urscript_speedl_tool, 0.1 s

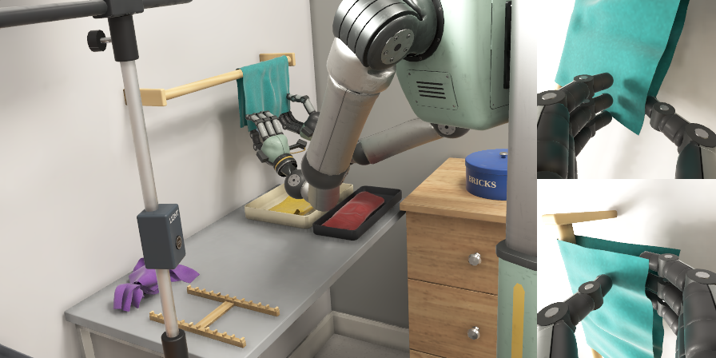R 26 339 1763, -66 -58 48, -47 82 33, 28, tips 0 -24 145, 23 22 147, 0 22 147, -23 22 147. L -71 354 1606, -45 -58 68, -31 82 48, 29, tips 0 24 145, 23 -22 147, 0 -22 147, -23 -22 147. Base. Camera 1393, -3 31 95, 100 9 0

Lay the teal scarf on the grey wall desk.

speedl(in_tool([0.000, 0.000, 0.000, 0.00, 0.00, 0.00]), a=5) # right
rq_move(219) # right
set_thumb([0.000, 0.022, 0.000]) # right
set_index([0.000, -0.021, 0.000]) # right
set_middle([0.000, -0.021, 0.000]) # right
set_ring([0.000, -0.018, 0.000]) # right
speedl(in_tool([0.000, 0.000, 0.000, 0.00, 0.00, 0.00]), a=5) # left
rq_move(216) # left
set_thumb([0.000, -0.017, 0.000]) # left
set_index([0.000, 0.023, 0.000]) # left
set_middle([0.000, 0.023, 0.000]) # left
set_ring([0.000, 0.018, 0.000]) # left
set_base([0.000, 0.000, 0.00])
